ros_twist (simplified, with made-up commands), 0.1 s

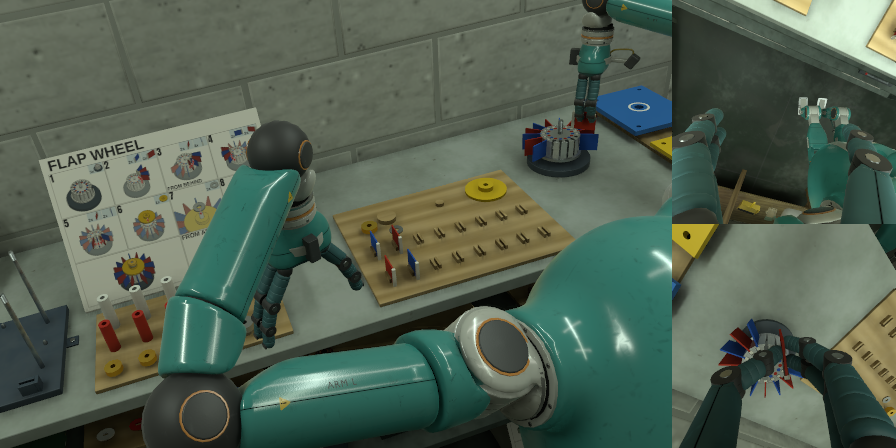R 471 -467 142, -5 10 -99, -43 90 11, 0, tips 0 -8 145, 12 6 147, -12 8 146. L 311 318 208, 0 0 -100, 0 -100 0, 126, tips 0 75 145, 12 -74 147, -12 -74 147. Base. Camera -270 594 777, 71 -41 -57, -57 -81 -13

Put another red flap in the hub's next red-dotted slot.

right_twist: {linear: {x: 0.007, y: -0.047, z: -0.082}, angular: {x: -0.06, y: 0.06, z: -0.28}}
right_gripper: {position: 0.000}
right_thumb: {thumb_x: 0.000, thumb_y: 0.000, thumb_z: 0.000}
right_index: {index_x: 0.000, index_y: 0.000, index_z: 0.000}
right_middle: {middle_x: 0.000, middle_y: 0.000, middle_z: 0.000}
left_twist: {linear: {x: 0.000, y: 0.000, z: 0.000}, angular: {x: 0.00, y: 0.00, z: 0.00}}
left_gripper: {position: 0.126}
left_thumb: {thumb_x: 0.000, thumb_y: 0.000, thumb_z: 0.000}
left_index: {index_x: 0.000, index_y: 0.000, index_z: 0.000}
left_middle: {middle_x: 0.000, middle_y: 0.000, middle_z: 0.000}
cmd_vel: {linear: {x: 0.000, y: 0.000}, angular: {z: 0.00}}
